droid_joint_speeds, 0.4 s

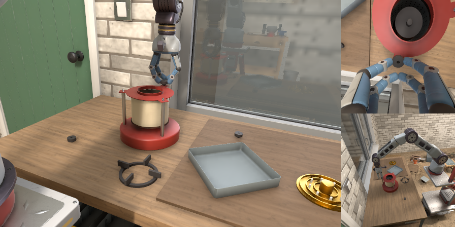R joints 1 48 77 0 55 -102, 888 -7 184, 0 0 -100, -19 98 0, 21, tips 18 -18 146, 18 19 147, -18 6 143, -18 -7 143. Torso joints 522. Camera 119 -330 402, 86 33 -39, 38 -93 4

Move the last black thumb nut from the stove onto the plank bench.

[-0.04, -0.06, 0.11, 0.00, -0.06, -1.96, 0.95, 0.000, 0.000, 0.000, 0.000, 0.000, 0.000, 0.000, 0.000, 0.000, 0.000, 0.000, 0.000, 0.000]
